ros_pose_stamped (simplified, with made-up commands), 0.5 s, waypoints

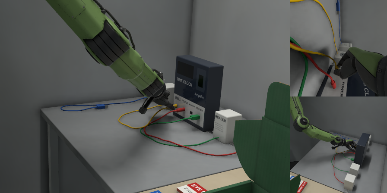R 434 -576 49, 43 -70 -58, 86 51 3, 0, tips 18 38 124, 17 59 125, 7 44 63, -10 42 56. Base. Camera -923 -532 484, 96 3 -29, 5 -100 4
pose: {position: {x: 0.4338, y: -0.5762, z: 0.0488}, orientation: {x: 0.445, y: 0.768, z: -0.217, w: 0.406}}
gripper: {position: 0.0000}
thumb: {thumb_x: 0.0184, thumb_y: 0.0383, thumb_z: 0.1237}
index: {index_x: 0.0166, index_y: 0.0588, index_z: 0.1250}
middle: {middle_x: 0.0065, middle_y: 0.0441, middle_z: 0.0629}
ring: {ring_x: -0.0099, ring_y: 0.0421, ring_z: 0.0564}
base: {forward: 0.0000, left: 0.0000, turn_left: 0.000}

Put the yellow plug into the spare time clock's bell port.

pose: {position: {x: 0.4353, y: -0.5833, z: 0.0535}, orientation: {x: 0.445, y: 0.766, z: -0.222, w: 0.408}}
thumb: {thumb_x: 0.0212, thumb_y: 0.0769, thumb_z: 0.1011}
index: {index_x: 0.0241, index_y: 0.0204, index_z: 0.1015}
middle: {middle_x: 0.0065, middle_y: 0.0451, middle_z: 0.0631}
ring: {ring_x: -0.0099, ring_y: 0.0430, ring_z: 0.0554}
base: {forward: 0.0002, left: 0.0000, turn_left: 0.000}
